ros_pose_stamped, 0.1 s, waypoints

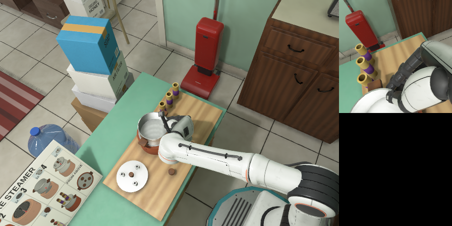R 685 -86 148, 71 -13 -69, -43 -86 -28, 0, tips 21 55 176, 29 72 178, 5 76 178, -18 71 173, -39 73 155. Camera 356 289 1090, 32 -38 -87, -82 -57 -5
pose: {position: {x: 0.6851, y: -0.0862, z: 0.1475}, orientation: {x: -0.881, y: 0.261, z: -0.393, w: 0.043}}
gripper: {position: 0.0000}
thumb: {thumb_x: 0.0207, thumb_y: 0.0553, thumb_z: 0.1762}
index: {index_x: 0.0293, index_y: 0.0720, index_z: 0.1782}
middle: {middle_x: 0.0053, middle_y: 0.0763, middle_z: 0.1776}
ring: {ring_x: -0.0181, ring_y: 0.0711, ring_z: 0.1730}
little: {little_x: -0.0386, little_y: 0.0732, little_z: 0.1554}

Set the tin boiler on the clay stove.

pose: {position: {x: 0.6846, y: -0.0863, z: 0.1466}, orientation: {x: -0.880, y: 0.262, z: -0.394, w: 0.048}}
thumb: {thumb_x: 0.0208, thumb_y: 0.0541, thumb_z: 0.1762}
index: {index_x: 0.0292, index_y: 0.0744, index_z: 0.1782}
middle: {middle_x: 0.0057, middle_y: 0.0784, middle_z: 0.1775}
ring: {ring_x: -0.0179, ring_y: 0.0730, ring_z: 0.1727}
little: {little_x: -0.0386, little_y: 0.0752, little_z: 0.1554}
